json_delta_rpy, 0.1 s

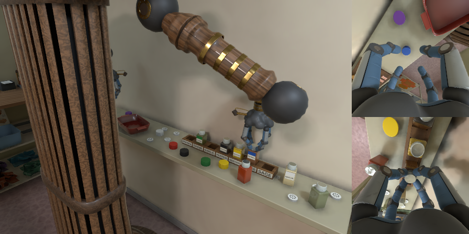R 505 -446 982, 0 0 -100, 84 -54 0, 27, tips 0 -23 179, 24 0 179, 0 23 178, -23 0 179. L 441 559 1035, 1 0 -100, 0 -100 0, 75, tips 0 47 179, 47 0 179, 0 -47 179, -47 0 179. Base. Camera -485 -783 1531, 71 59 -39, 64 -77 1

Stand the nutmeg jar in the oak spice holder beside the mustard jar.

{"right": {"position": {"x": -0.2, "y": 0.0, "z": -4.3}, "grip": 0.06}}
